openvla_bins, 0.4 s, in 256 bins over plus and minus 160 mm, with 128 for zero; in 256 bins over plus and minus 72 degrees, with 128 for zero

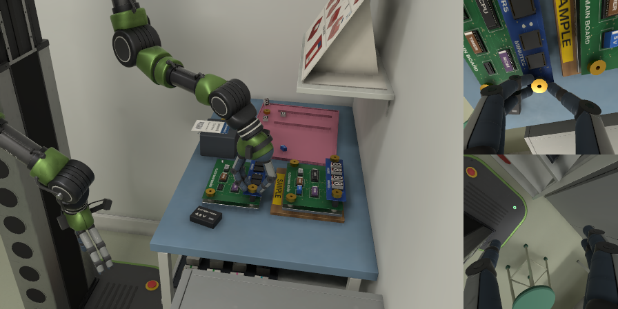R -344 253 1096, 22 91 34, 60 15 -79, 126, tips 0 -75 146, 12 74 147, -12 74 147. L 55 80 1109, -2 86 51, 88 25 -40, 21, tips 0 19 145, 12 -19 146, -12 -19 146. Base. Camera 1503, 2 -86 -51

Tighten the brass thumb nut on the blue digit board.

128 128 128 128 128 128 255 128 128 128 128 128 128 128 128 128 128 127 129 129 74 96 50 128 129 128 128 127 129 128 128 128 128 128 128
